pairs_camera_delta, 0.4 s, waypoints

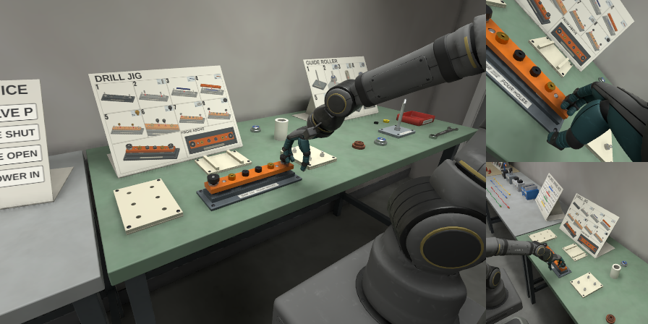R 138 1 687, -1 89 45, -51 -39 77, 39, tips 13 11 104, 20 63 105, 4 62 104. Base. Camera 369, 0 -90 -44

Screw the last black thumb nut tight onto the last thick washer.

position x=-28 y=-2 z=+8 rotation rx=-0.3 ry=-0.4 rz=-0.3 grip=+6 thumb thumb_x=+0 thumb_y=+1 thumb_z=+0 index index_x=+0 index_y=+3 index_z=+1 middle middle_x=+3 middle_y=+9 middle_z=+3 | base forward=+0 left=+0 turn_left=+0.0
